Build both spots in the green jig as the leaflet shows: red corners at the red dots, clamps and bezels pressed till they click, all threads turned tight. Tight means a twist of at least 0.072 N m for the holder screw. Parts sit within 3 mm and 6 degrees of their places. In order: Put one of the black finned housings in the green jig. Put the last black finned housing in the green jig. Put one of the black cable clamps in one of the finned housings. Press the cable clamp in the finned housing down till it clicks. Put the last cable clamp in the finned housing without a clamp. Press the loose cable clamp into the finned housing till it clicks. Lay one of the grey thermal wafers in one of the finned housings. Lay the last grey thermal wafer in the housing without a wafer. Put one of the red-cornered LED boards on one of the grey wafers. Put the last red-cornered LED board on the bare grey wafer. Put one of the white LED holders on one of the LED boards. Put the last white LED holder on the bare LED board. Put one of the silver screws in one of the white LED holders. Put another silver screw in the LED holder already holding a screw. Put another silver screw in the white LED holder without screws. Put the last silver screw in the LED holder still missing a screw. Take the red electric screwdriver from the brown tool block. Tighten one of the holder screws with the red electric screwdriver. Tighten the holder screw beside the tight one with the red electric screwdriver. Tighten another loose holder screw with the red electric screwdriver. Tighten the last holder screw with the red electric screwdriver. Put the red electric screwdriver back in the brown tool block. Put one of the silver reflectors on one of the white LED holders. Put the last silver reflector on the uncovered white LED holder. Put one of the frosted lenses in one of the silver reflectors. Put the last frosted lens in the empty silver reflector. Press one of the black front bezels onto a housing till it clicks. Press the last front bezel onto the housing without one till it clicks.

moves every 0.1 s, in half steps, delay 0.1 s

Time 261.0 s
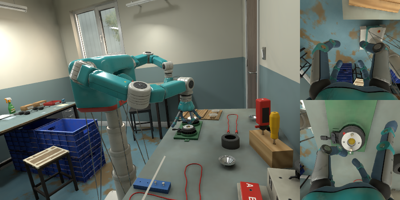C513 R540591486497600504546505411019t500484611i591500613m500516611r409500613e486536438 L534574614500600500541500409063t500539623i539500623m500462623r461500623e498500673

R506502498501500502500i502500498r497500497 B537499475
R509504495 B547499467
R503500497i504500497 B553499463
L500498500 B552498465
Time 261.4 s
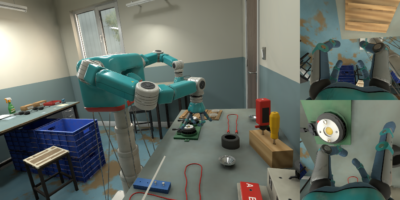C513 R554591470496600505538506408019t500484611i590500614m500516611r410500614e494535428 L560574598500600500532500405063t500539623i539500623m500462623r461500623e528500661

B547497474
Ri503500497 B536496484
R497496504i503500497 L495496504 B521495497
Ri503500497 B509494514
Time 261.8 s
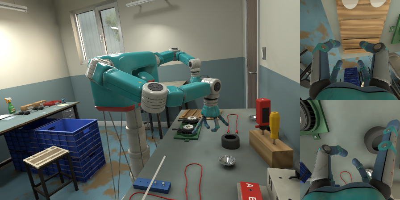C513 R564592456496600506530506405019t500484611i593500611m500516611r410500614e500535419 L580574584499600501525501403063t500539623i539500623m500462623r461500623e552500649

Ri502500498 B506495525
L496498502 B508496537
R505502497 L504500498 B512496553
Ri502500498 B515497567
